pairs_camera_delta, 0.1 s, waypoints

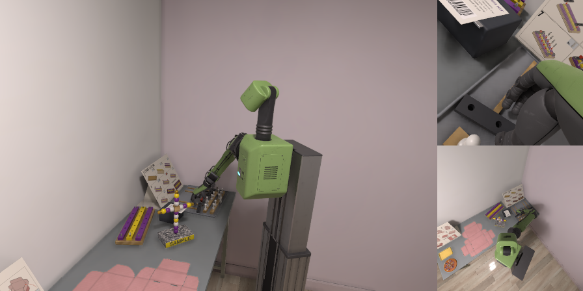R -131 391 1777, 2 97 26, -100 1 3, 32, tips 15 23 125, 24 70 126, 6 71 125, -10 40 66. Base. Camera 895, 6 -96 -26

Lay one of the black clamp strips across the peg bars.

position x=+1 y=-3 z=+5 rotation rx=+0.1 ry=-0.3 rz=+1.2 grip=-1 thumb thumb_x=+0 thumb_y=+0 thumb_z=+0 index index_x=+0 index_y=+0 index_z=+0 middle middle_x=+0 middle_y=+0 middle_z=+0 ring ring_x=+0 ring_y=+0 ring_z=-1 | base forward=+0 left=+0 turn_left=+0.0
